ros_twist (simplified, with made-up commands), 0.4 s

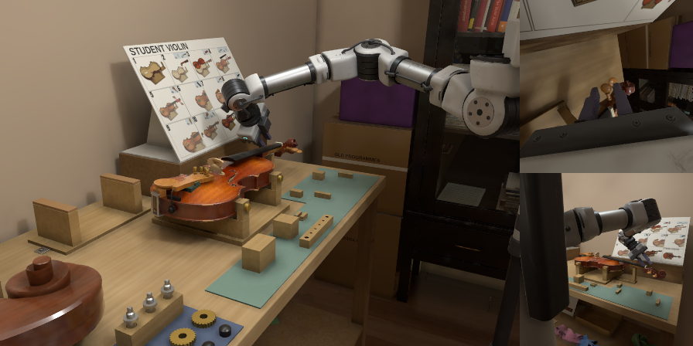R 817 -206 98, -11 -69 -72, -10 -71 70, 26. Base. Camera 362 1058 464, 33 -89 -33, -94 -35 0

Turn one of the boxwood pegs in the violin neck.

twist: {linear: {x: -0.001, y: 0.000, z: -0.004}, angular: {x: 0.00, y: 0.00, z: 0.00}}
gripper: {position: 0.026}
cmd_vel: {linear: {x: 0.000, y: 0.000}, angular: {z: 0.000}}
